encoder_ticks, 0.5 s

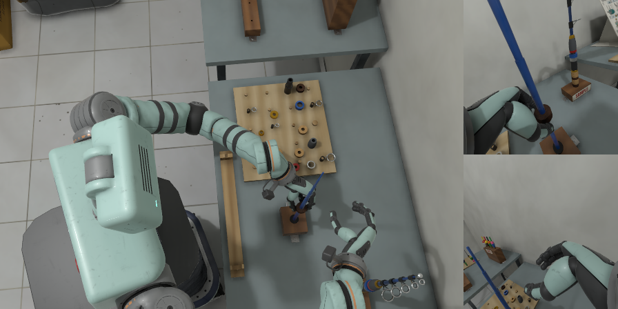R joints 80 97 -54 121 113 -31 80, 516 -174 410, 4 87 -50, 100 -5 -1, 38, tips 13 14 104, 18 65 105, 3 65 106. L joints 56 14 -37 105 63 -95 82, 487 -96 173, -16 -42 -89, -93 36 0, 8, tips 13 -24 104, 13 -54 105, 6 -36 58. Torso joints 178. Base. Camera 225 -274 1305, 12 32 -94, 93 -37 0
2958,3148,1437,3426,3338,1699,2956,38,13,14,104,18,65,105,3,65,106,2681,2206,1631,3243,2761,964,2980,8,13,-24,104,13,-54,105,6,-36,58,178,0,0,2048

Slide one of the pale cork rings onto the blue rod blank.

2958,3148,1437,3426,3339,1700,2956,38,13,14,104,18,65,105,3,65,105,2596,2203,1585,3179,2646,1122,2874,11,13,-22,105,13,-56,106,5,-36,61,178,0,0,2048
